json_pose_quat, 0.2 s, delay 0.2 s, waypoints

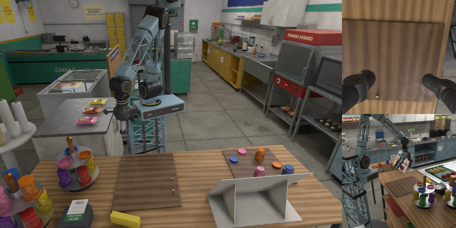R 408 -297 301, 0 -1 -100, -92 39 0, 66, tips 0 -46 176, 30 124 157, 0 44 178, -30 124 157. Base. Camera 1375 -521 899, -79 42 -45, 47 88 0
{"arm": {"position": [0.408, -0.297, 0.301], "rotation": [0.003, 0.553, -0.833, 0.003], "gripper": 0.066, "thumb": [0.000, -0.046, 0.176], "index": [0.030, 0.124, 0.157], "middle": [0.000, 0.044, 0.178], "ring": [-0.030, 0.124, 0.157]}, "base": [0.000, 0.000, 0.000]}

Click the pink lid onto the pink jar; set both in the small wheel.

{"arm": {"position": [0.453, -0.124, 0.253], "rotation": [0.002, 0.789, -0.614, 0.000], "gripper": 0.067}, "base": [0.000, 0.000, 0.001]}
